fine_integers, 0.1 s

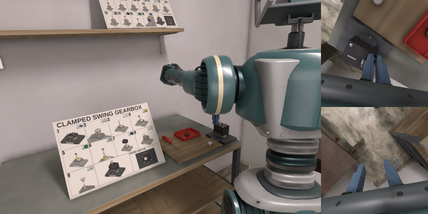R 390 -228 179, -1 0 -100, -2 100 0, 40. L 485 105 97, 0 0 -100, 58 82 0, 6. Base. Camera -550 346 530, 95 6 -30, 5 -100 -6
39001,-22817,17944,255,-31346,-41,3958,48460,10501,9705,9468,29924,41,644,0,0,0

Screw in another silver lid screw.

39005,-22820,17947,251,-31357,-48,3958,48460,10502,9705,13909,28132,33,650,-19,15,2
